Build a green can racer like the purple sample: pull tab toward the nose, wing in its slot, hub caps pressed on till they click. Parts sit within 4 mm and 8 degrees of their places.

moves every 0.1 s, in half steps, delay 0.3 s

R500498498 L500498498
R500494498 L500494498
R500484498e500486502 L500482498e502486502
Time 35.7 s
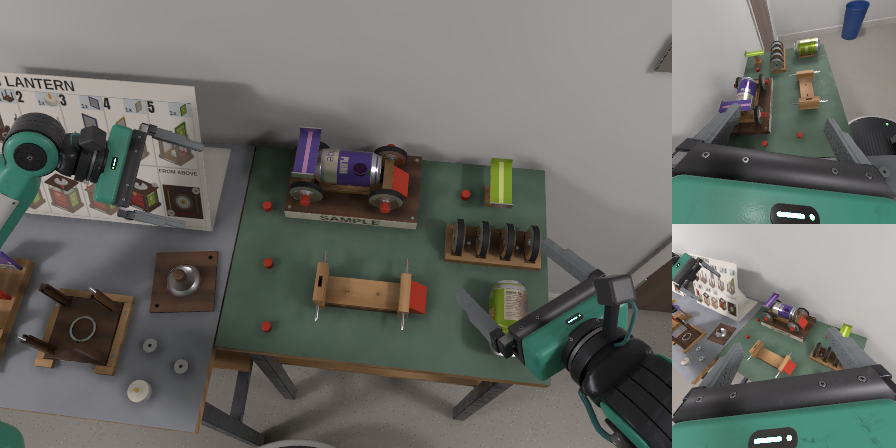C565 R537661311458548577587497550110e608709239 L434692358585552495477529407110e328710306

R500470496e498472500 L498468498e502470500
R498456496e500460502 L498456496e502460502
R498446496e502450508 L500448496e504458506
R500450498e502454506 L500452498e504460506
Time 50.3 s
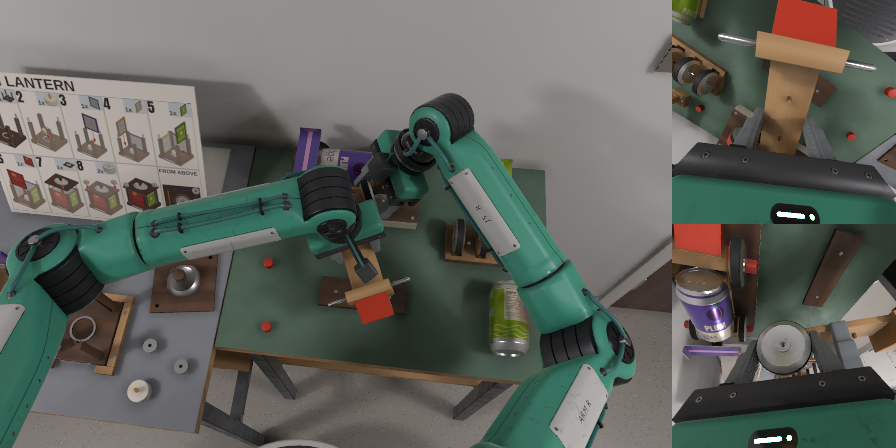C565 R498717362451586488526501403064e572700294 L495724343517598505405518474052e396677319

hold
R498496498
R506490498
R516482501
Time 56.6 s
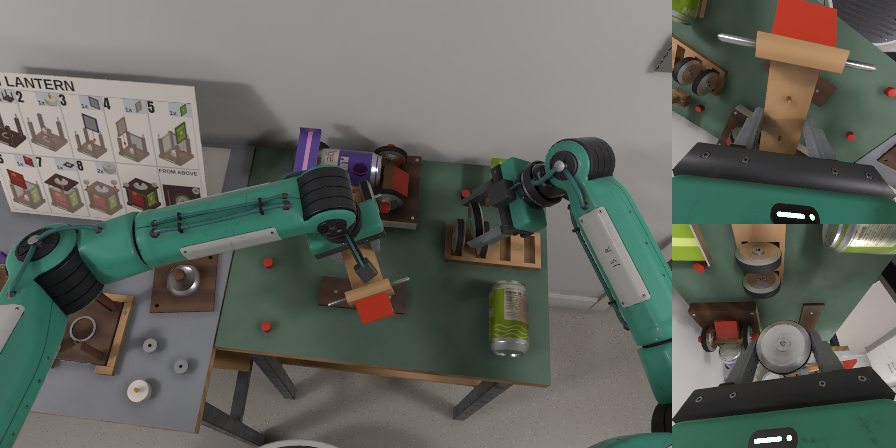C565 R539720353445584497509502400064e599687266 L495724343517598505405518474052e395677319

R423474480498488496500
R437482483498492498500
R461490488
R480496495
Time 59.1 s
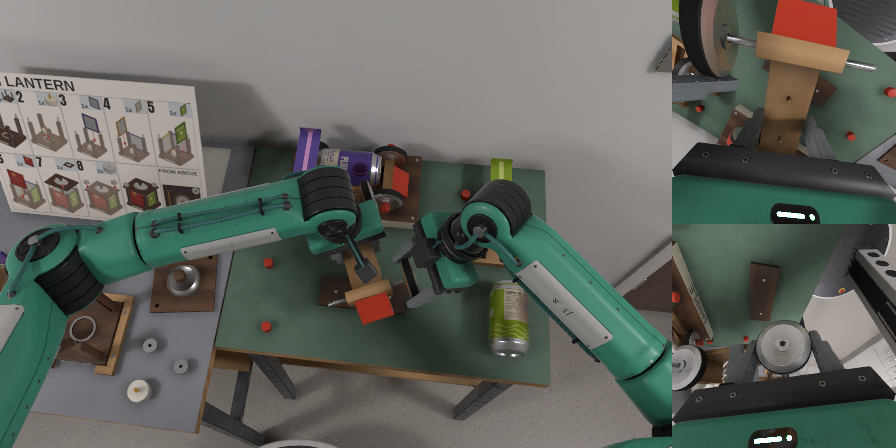C565 R513717327452587489525501403064e599688264 L495724343517598505405518474052e395676319

R474502493
R480502493
R488500495
R492498496
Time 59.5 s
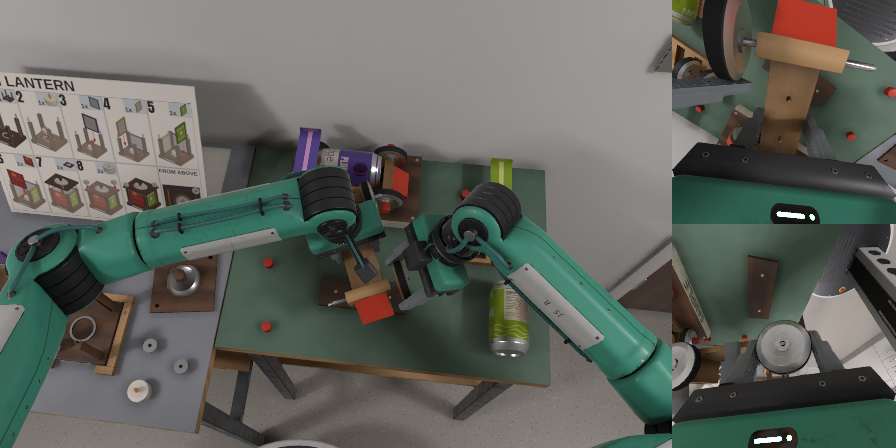C565 R509717326452587489525501403064e598689265 L495724343517598505405518475052e395676319

hold
hold
R498498498
R498498498500500500514
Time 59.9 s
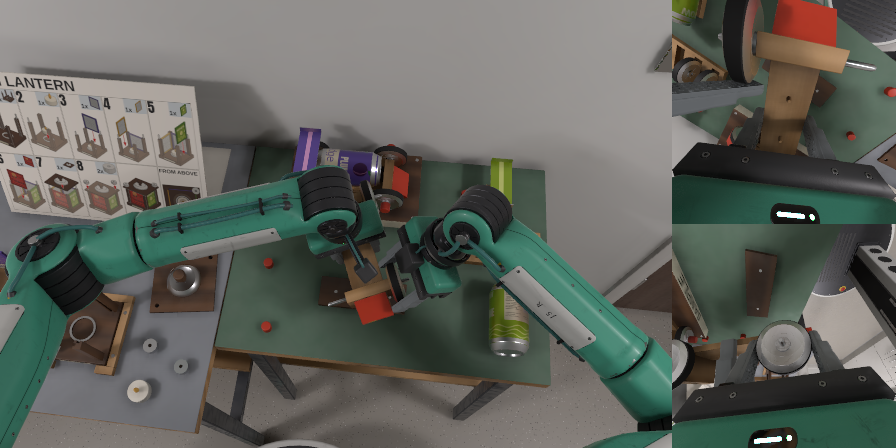C565 R507718325452587489525501403064e597691266 L495724343517598505405518475052e396676319

hold
hold
hold
hold
R506492500
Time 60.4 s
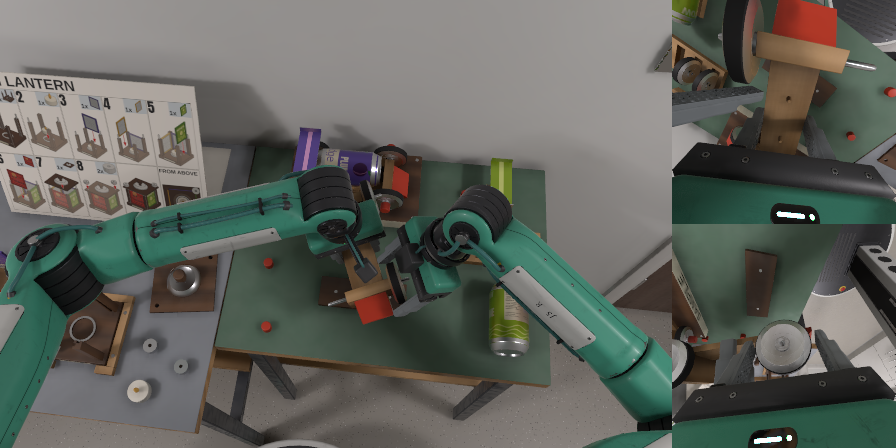C565 R507718325452587489525501403078e597691266 L495724343517598505405518474052e395676319

R516482503
R528472508502498500500
R539468512506492500460 L498494496
R549472523514476501460 L492484494504500492500
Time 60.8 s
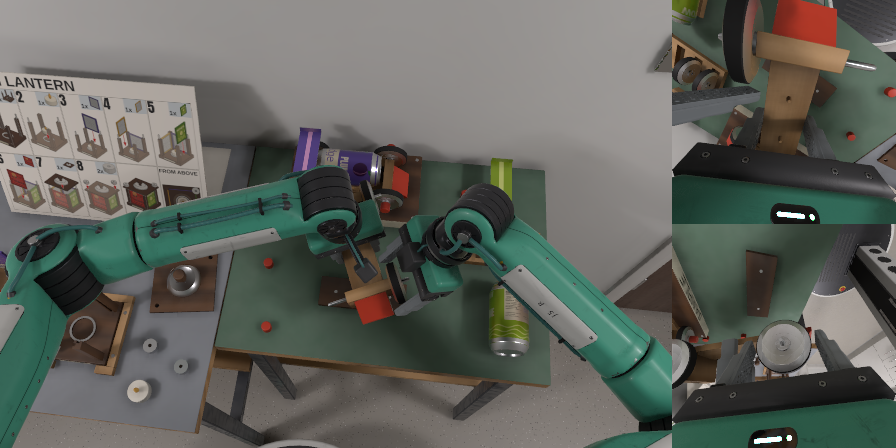C565 R508717326452587489525501403078e597690266 L495724343517598505405518474052e395676319

R550480533522462499460 L485472489509496480500
R548490541530448500500 L469454480514494463500
R546498547536440500500 L457442474519492449500
R541508548538434498500 L450450467521490439500
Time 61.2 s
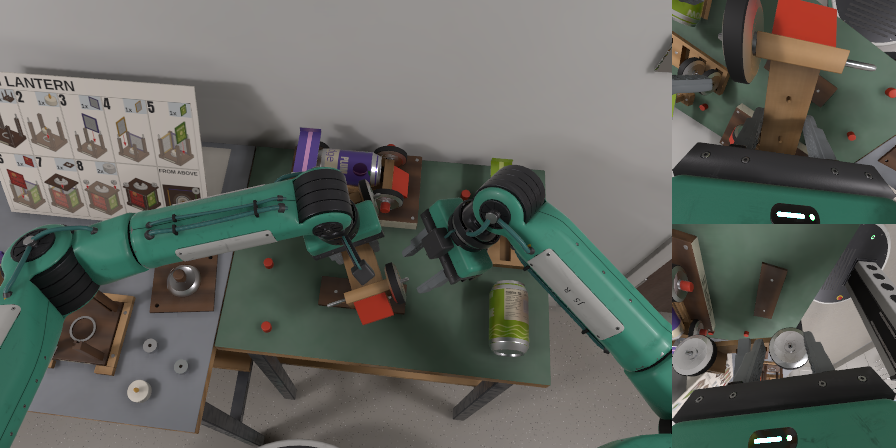C565 R518711330452587489537509407040e600685265 L495722343521597507406522474052e394677319

R541514552536432498500 L450468463524490435500e366582427
R541520556536430496500 L450494463524490433500e371598399
R537524556536430496500 L452518465522492435500e387606374
R535526556536430496500 L456532468517494443500e411594367
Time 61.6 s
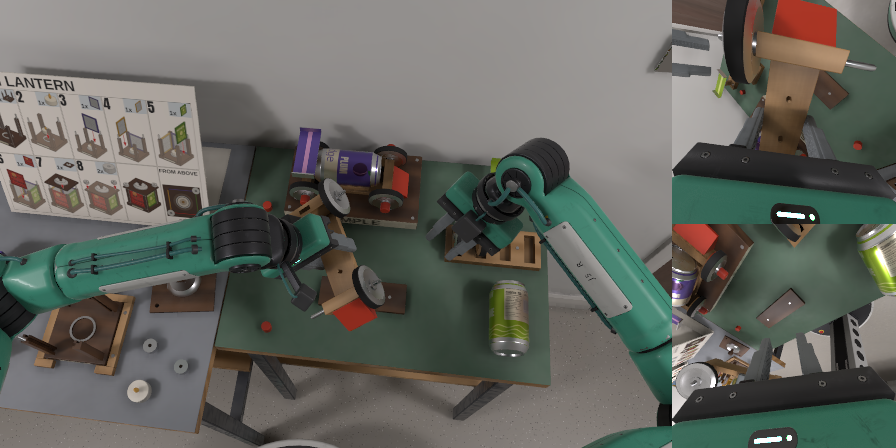C565 R528712341457590492574530439032e600684268 L486712337556579524425561475052e369686313

R531530556534430496500 L463534474515494455500e438568384
R529532556532430496500 L477526483510496472500e468540428
R529536556532430494500 L488512491e488518469
R527538556530428494500 L496502498500500498500e498502494
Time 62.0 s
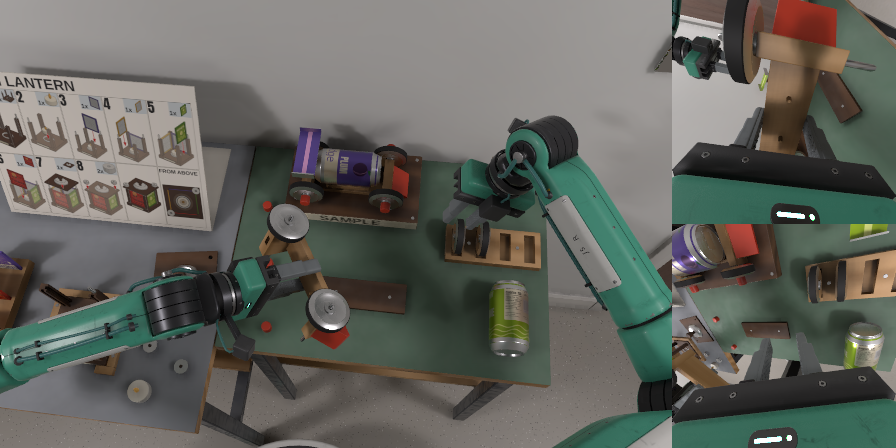C565 R536718354462592495593538495032e596686273 L476716330582543537461590483052e345707287

R525542553531426492500
R519542551531428492500
R517544551529426492500 L498498496
R515548547527428491500
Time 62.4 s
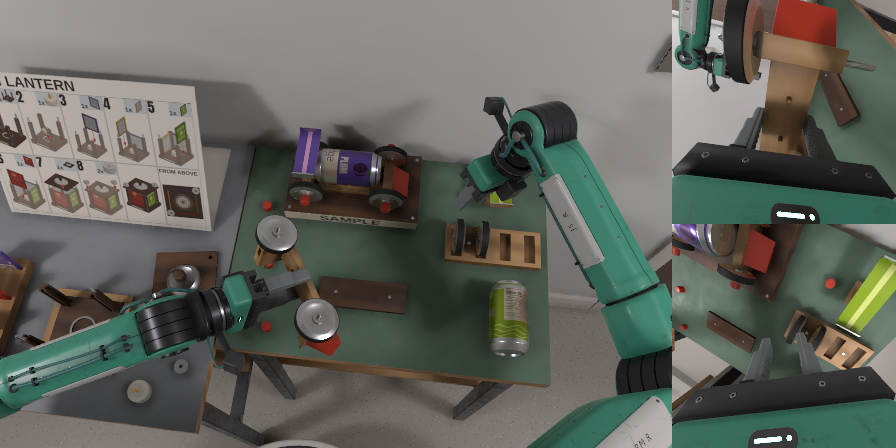C565 R543726367467594497580529552032e592688280 L474719329585535540468594485052e340713277

R514550543525434491500
R508554538520444493500
R504556532516454493500
R499552524510470495500
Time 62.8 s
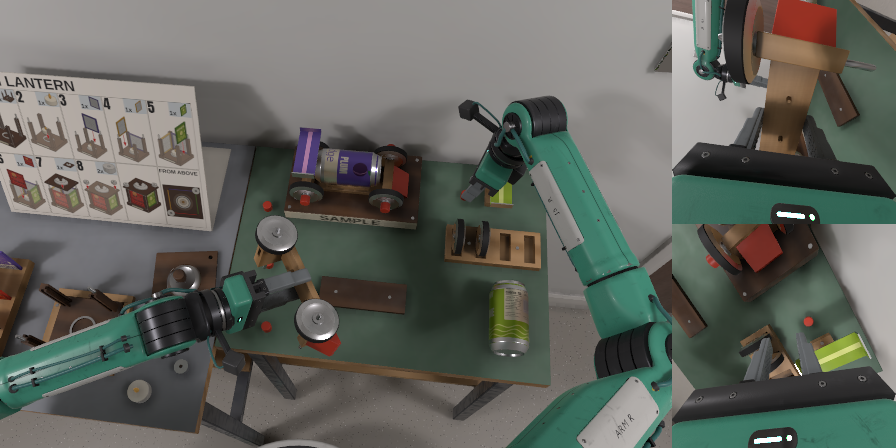C565 R546737379473596501541511590032e587689287 L474719328585535540468594485052e340713277

R495544514506486498500
R496528506502496500500
R496510500
R496500500
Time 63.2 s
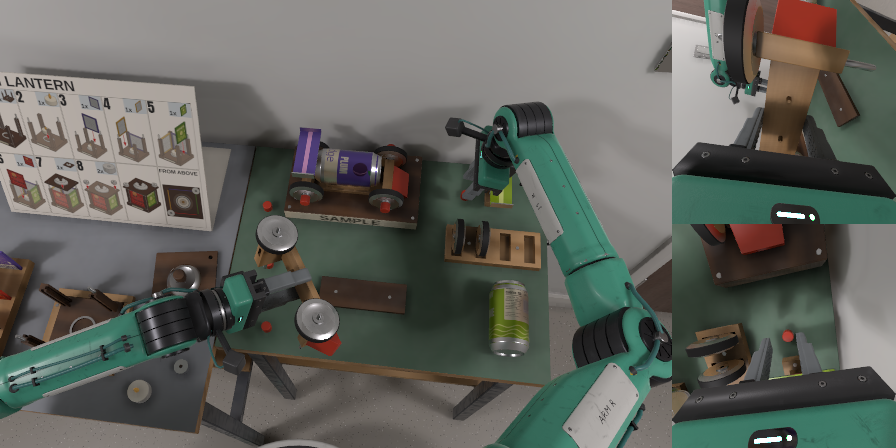C565 R547750386476597503513500599032e581691292 L474719328585535539468594485052e340713277

hold
hold
R500508496
R502518496502500498500
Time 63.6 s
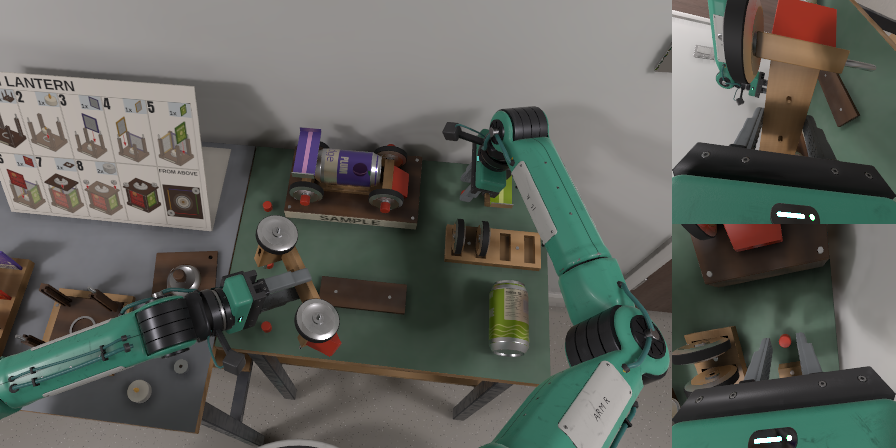C565 R547752386476597503512500599032e579692293 L474719328585535539468594485052e340713277

R500524496
R500524498
R498516498
R498508498
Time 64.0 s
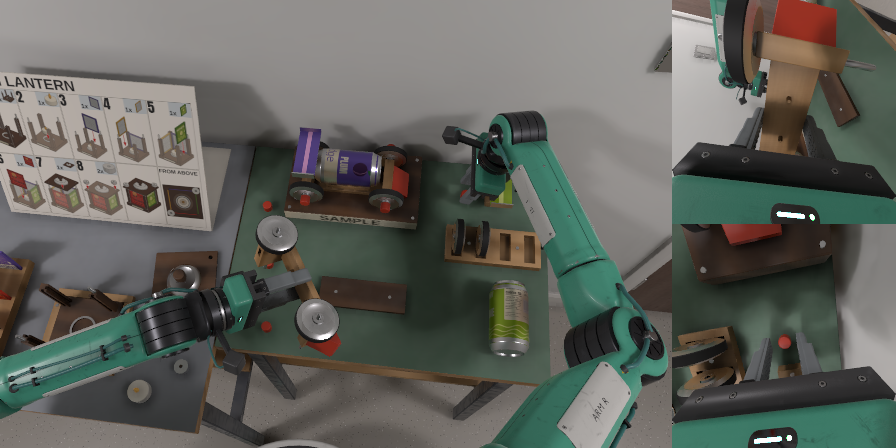C565 R547756386476597504512499599032e579693293 L474719328585535539468594485052e340713277

hold
hold
R498496498500498500468
hold
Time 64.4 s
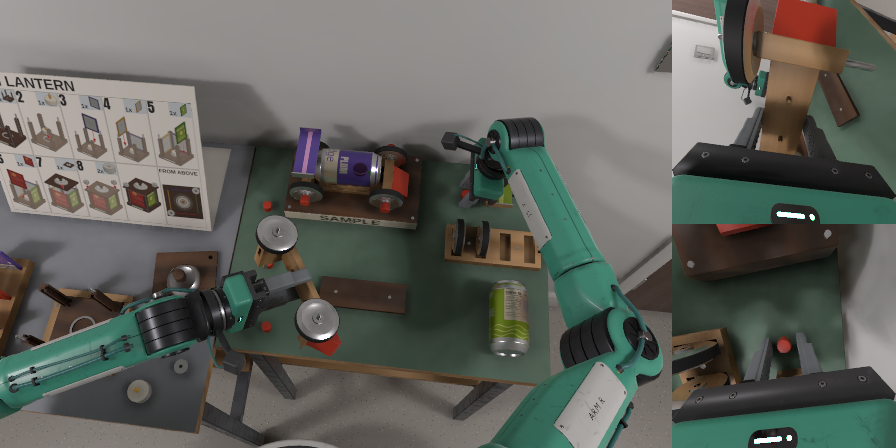C565 R547759386476597504512499599032e578694293 L474719328585535539468594485052e340713277

R498498498500500500500
hold
hold
hold
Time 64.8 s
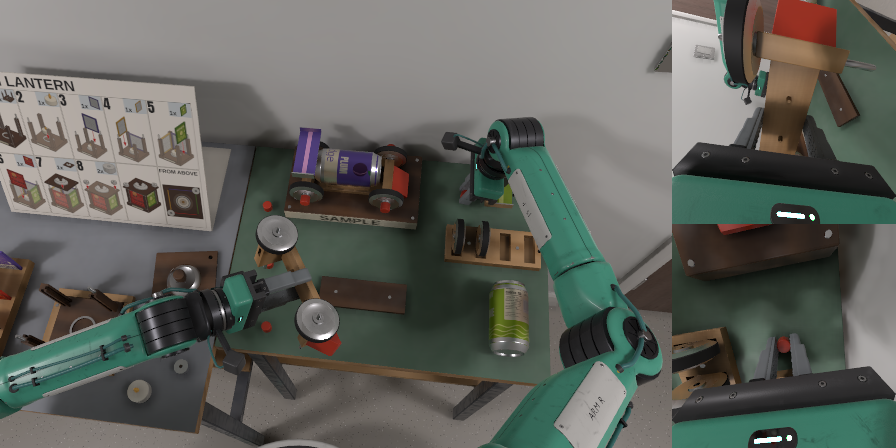C565 R547759386476597503512499599017e578694293 L474719328585535539468594485052e340713277

R498484496e496504504 L510510503500496500500
R494470496 L526526507498492502500
R487452489498496502500 L541544510498488506500
R475438481498490504500 L551556513498484508500
R458434470496484508500 L553560513496482506500e584552475
R440436461493478512500 L547560513496484506500
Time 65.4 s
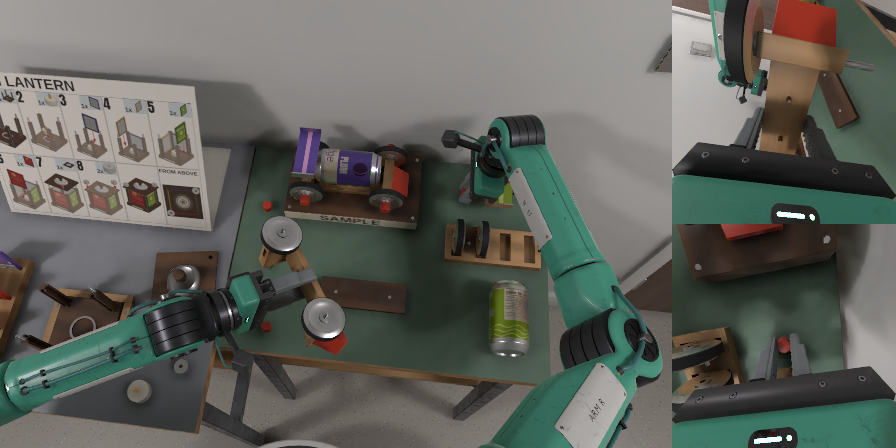C565 R547756386476597503512499599017e578695292 L477722329584536541468593484052e345717276

R422438456493472514500 L532554508498488504500
R415444451493470516500 L514542503500494502500
R409448449493470518500 L502534500
R407452449493470518500 L500524498
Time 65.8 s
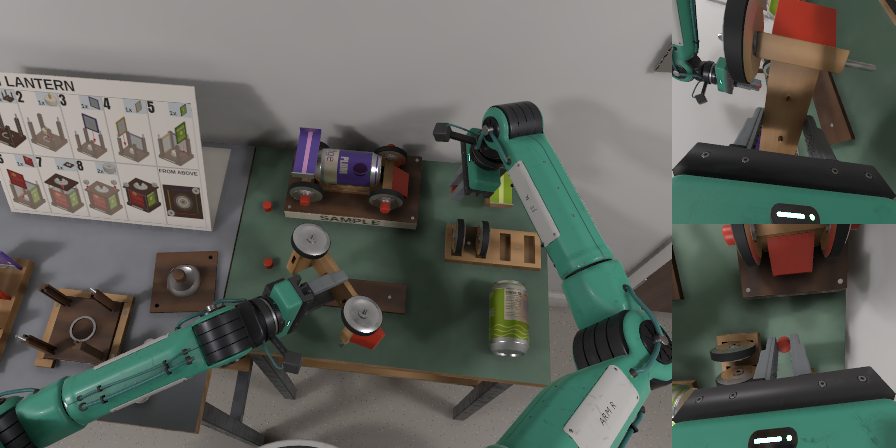C565 R538743380471596498500502600017e581692292 L488736333576542550465591477052e362728270

R409458449493470520500 L498516498
R409462449495470520500e473520515 L498506498
R409466449495472520500e469524514 L498500498
R405468449495472520500e465524514
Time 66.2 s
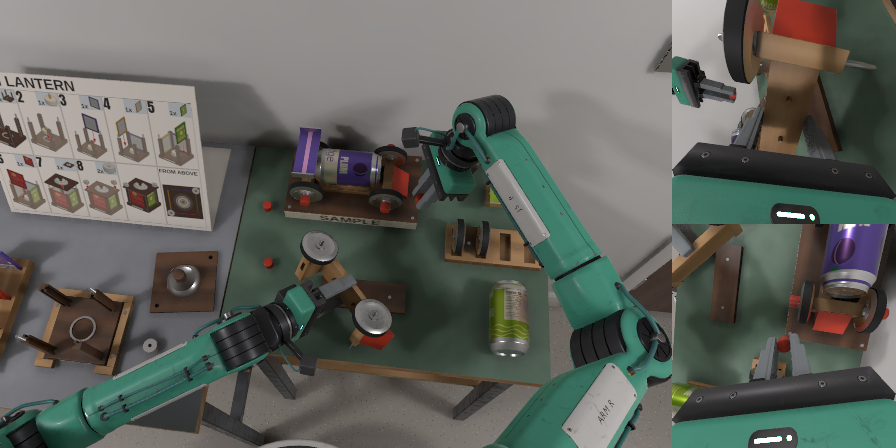C565 R520732369462591486477505597017e580692293 L491744334574543552465590476052e366731266

R407474451497474520500
R407482451497478518500
R420492460499486512500
R438500469500494508500
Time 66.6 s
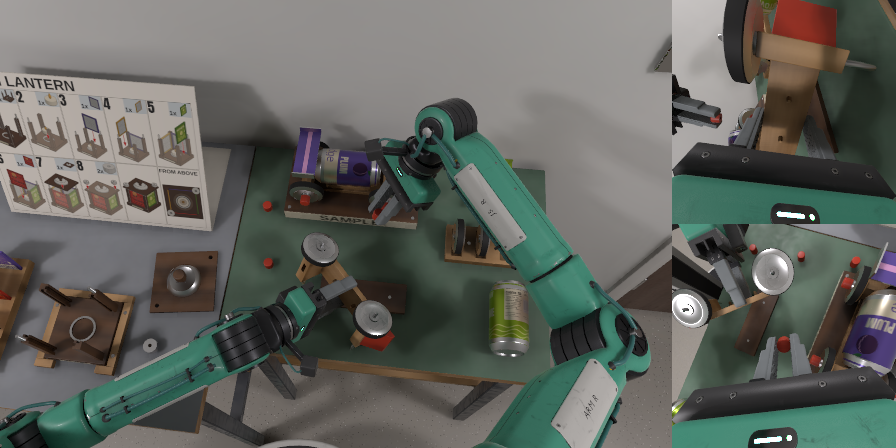C565 R500724358454584473456504590017e574696295 L491745334574543552465590476052e366731266

R463502480500498504500
R482500491
hold
hold
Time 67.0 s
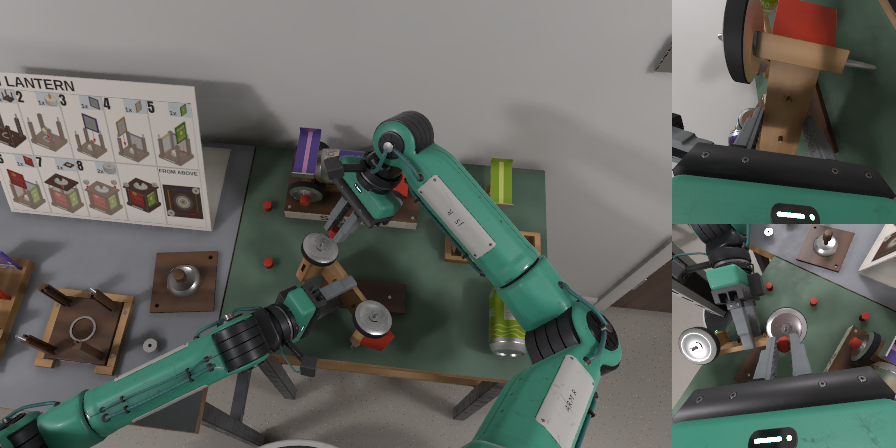C565 R483722349449579467445500584017e568701297 L491745334574543552465590476052e366731266

hold
L498498498
L498500498
L498502498
L498502498
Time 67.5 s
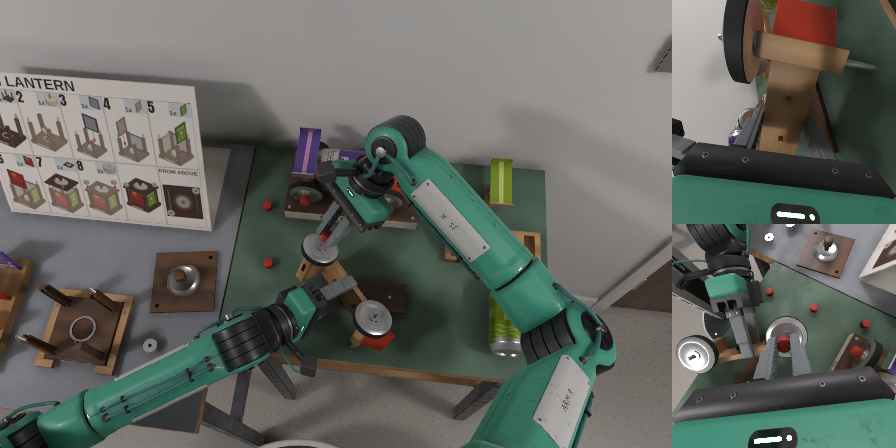C565 R481723349449579467445500584017e567701297 L491745334574543552465590476052e366731266

L498504498
L498504498
L498502496
L498502496
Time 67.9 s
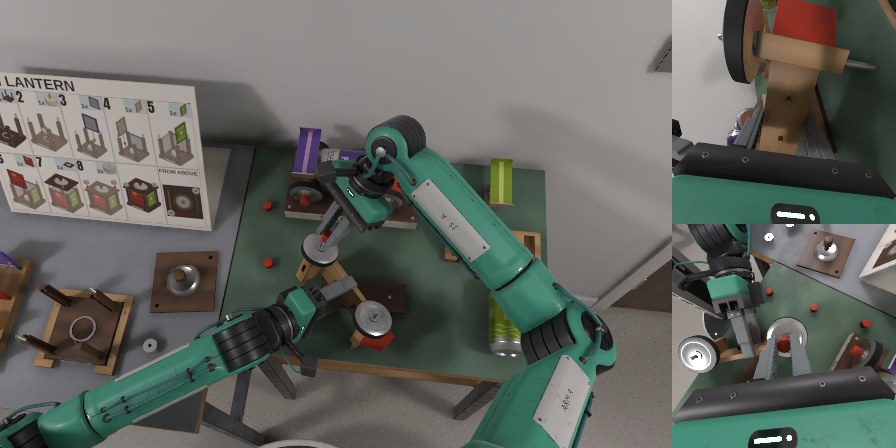C565 R481723349449579467445500584017e567701297 L491747334574543552465590476052e366731266

L498504498
L498504498
L498504498
L498498498
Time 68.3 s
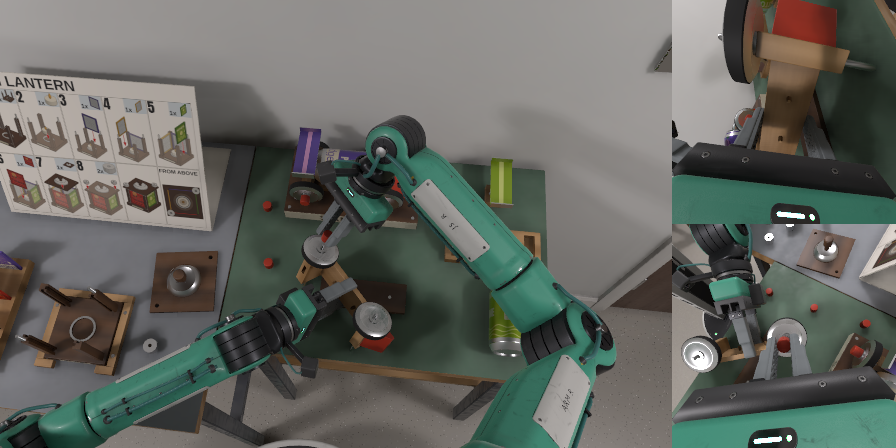C565 R481723349449579467445500584017e567701297 L491748334574543552465591476052e366732265

hold
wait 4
R498502498498500500500
R496506498
R494510500496498500500
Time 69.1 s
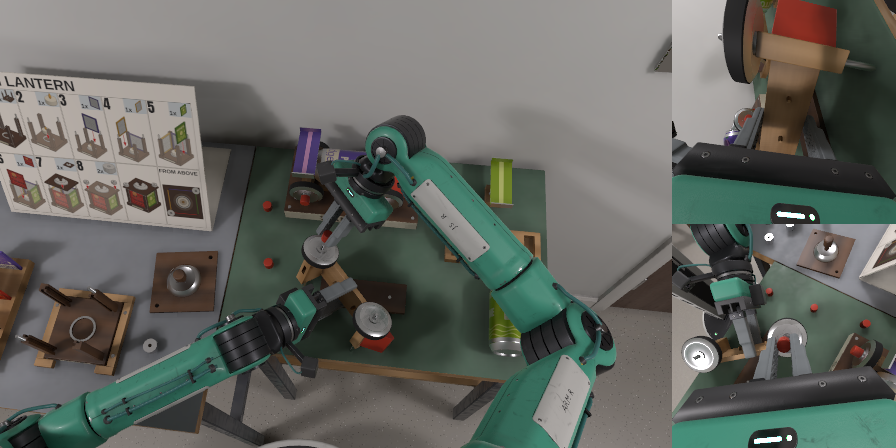C565 R481723349449579467445500584017e567701297 L491748334574543551465590475052e366732265

R494512500
R494510498498498498500
R494510496
R494508496500500500500
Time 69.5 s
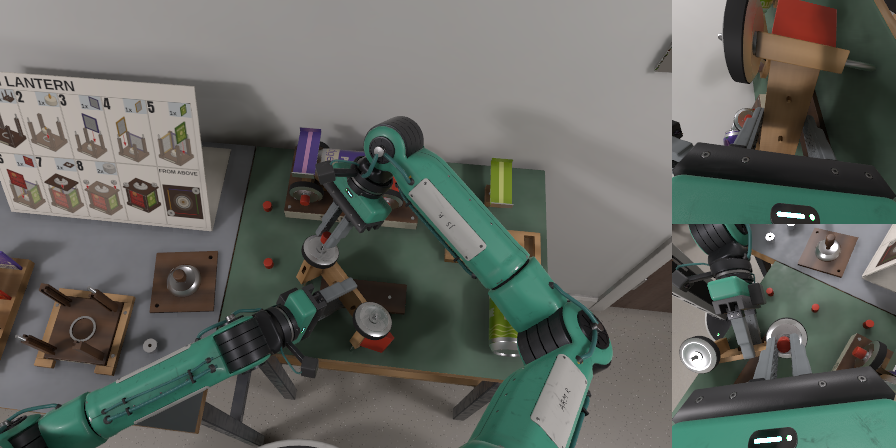C565 R480725349449578464444502583017e566702297 L491748334574543551465590475052e366732265

R494508494
R494506496
R496504496
hold
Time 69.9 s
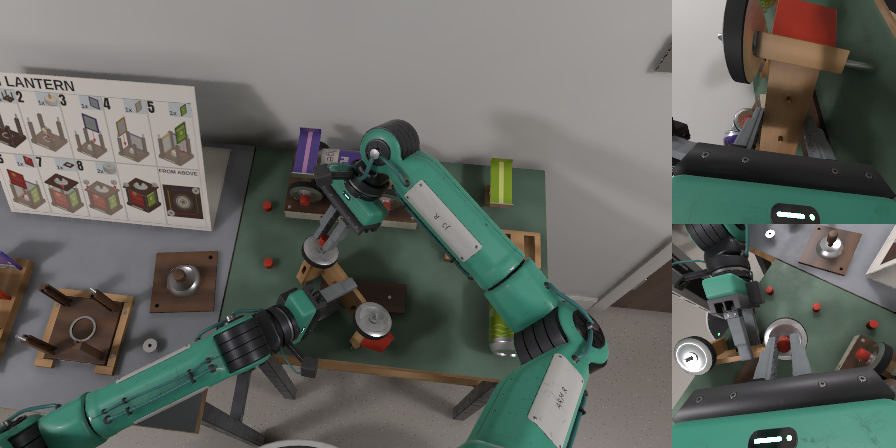C565 R480727348449578463444503583017e565703297 L491748334574543551465590475052e366732265

L498498498502500500500
hold
hold
hold
hold
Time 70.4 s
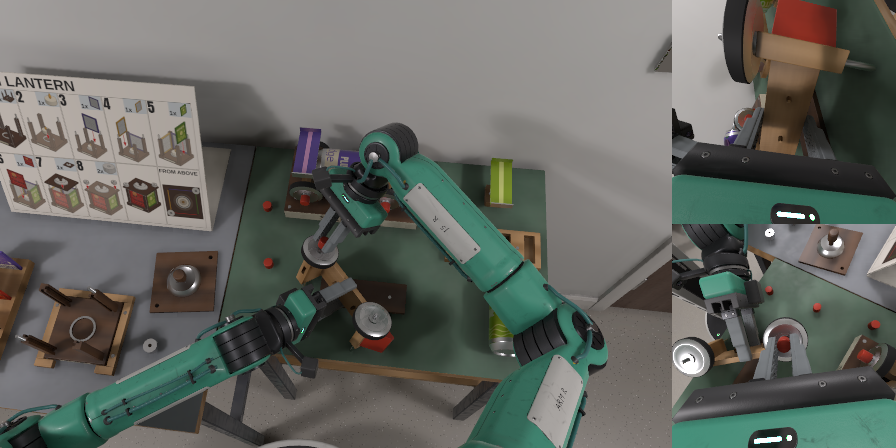C565 R479728348449578463444503583017e565703297 L490748334574542552465591475052e366732265

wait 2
R498500496
R496504496
R496506494
R494508494
R494508494
R494510494
R494512494
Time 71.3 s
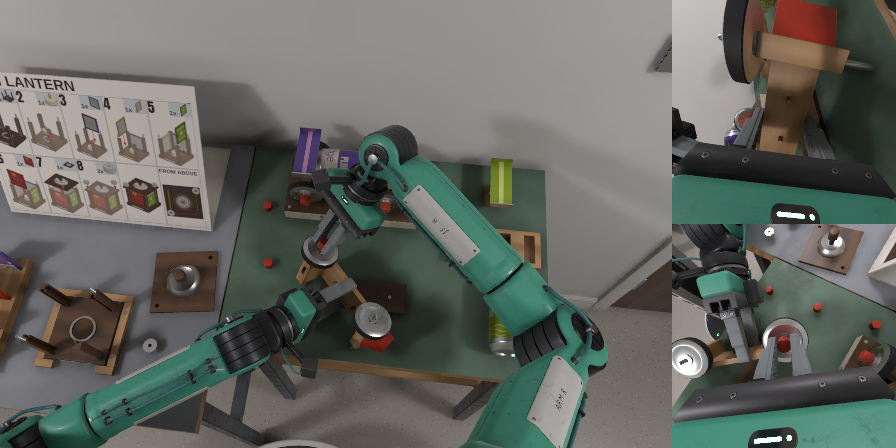C565 R479729348449578464444502583017e565704297 L490748334574542552465591476052e366732265

R492516492
R491520489
R491522489
R489526487
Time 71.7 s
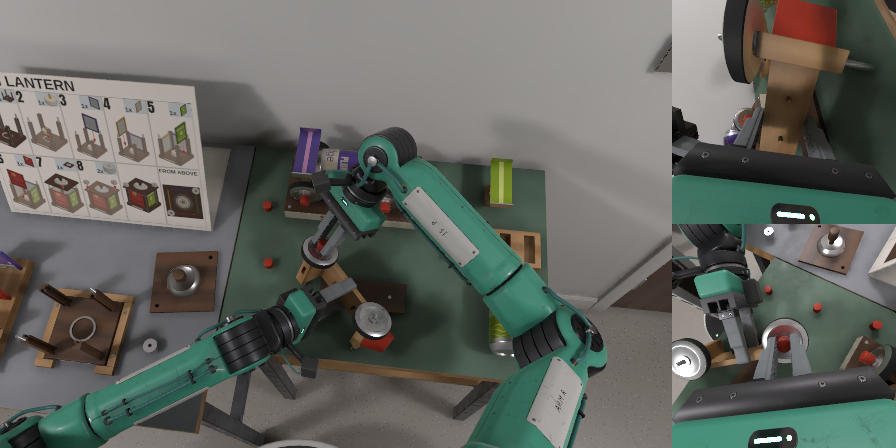C565 R479730348449578464444502583017e565704296 L490748334574543552465590475052e366732265

R487530487
R498498498500500500500 L498498500502500500500
R498498498498500498500
R498498498
